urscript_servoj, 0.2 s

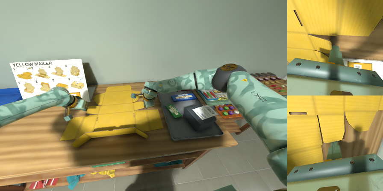R joints 100 25 -116 87 -130 63 -38, 608 -128 28, 40 3 -92, 91 9 40, 0. L joints 89 42 -98 78 91 -62 43, 644 266 29, 38 -10 -92, 27 96 1, 0. Torso joints 275. Base. Head -13 42. Camera 173 -18 517, 72 -16 -68, -22 -98 0
servoj([1.7538, 0.4351, -2.0226, 1.5233, -2.2669, 1.1010, -0.6604]) # right
rq_move(255) # right
servoj([1.5615, 0.7362, -1.7083, 1.3636, 1.5907, -1.0831, 0.7533]) # left
rq_move(255) # left
set_torso([0.275])
set_base([0.000, 0.000, 0.0000])
set_head([-0.2192, 0.7417])

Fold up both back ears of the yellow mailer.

servoj([1.7378, 0.4512, -2.0103, 1.5810, -2.3898, 1.0909, -0.4928]) # right
rq_move(254) # right
servoj([1.5412, 0.7752, -1.6970, 1.4363, 1.4970, -1.0000, 0.8485]) # left
rq_move(254) # left
